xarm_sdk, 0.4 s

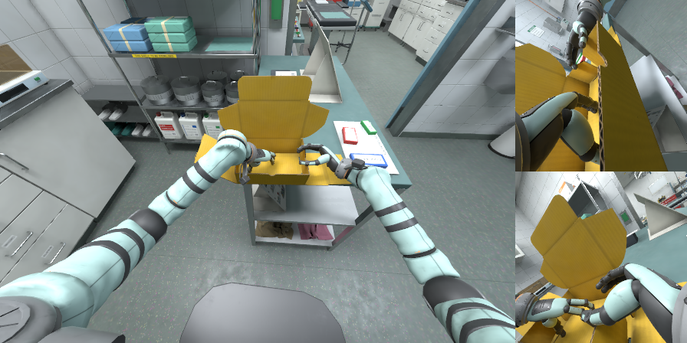R 545 -84 942, -7 99 -14, 100 8 4, 42, tips 14 11 105, 18 64 106, 4 67 105. L 543 48 872, 24 12 -96, -56 83 -4, 81, tips 12 10 102, 18 -87 105, 4 -89 106. Base. Camera 147 8 1344, 62 8 -78, 11 -99 -2
right.set_servo_cartesian([544.6, -83.9, 941.6, 165.7, -81.8, 108.6])
right.set_gripper_position(438)
right.move_thumb(14.3, 11.0, 104.9)
right.move_index(17.6, 63.6, 105.5)
right.move_middle(3.8, 66.7, 105.4)
left.set_servo_cartesian([543.4, 48.3, 871.8, -177.7, 15.3, -145.1])
left.set_gripper_position(850)
left.move_thumb(12.5, 9.9, 101.6)
left.move_index(17.8, -86.7, 104.9)
left.move_middle(3.6, -89.5, 105.7)
base.move(0.0, 0.0, 0.0)

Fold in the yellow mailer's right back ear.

right.set_servo_cartesian([548.9, -82.8, 938.4, 162.4, -81.7, 111.9])
right.set_gripper_position(348)
right.move_thumb(12.8, 16.5, 104.4)
right.move_index(17.6, 59.4, 105.0)
right.move_middle(3.7, 61.4, 105.3)
left.set_servo_cartesian([543.2, 49.7, 861.7, -179.0, 14.9, -145.5])
left.set_gripper_position(746)
left.move_thumb(15.3, 5.9, 102.5)
left.move_index(20.6, -73.6, 107.0)
left.move_middle(3.6, -89.2, 105.6)
base.move(0.1, 0.1, 0.0)
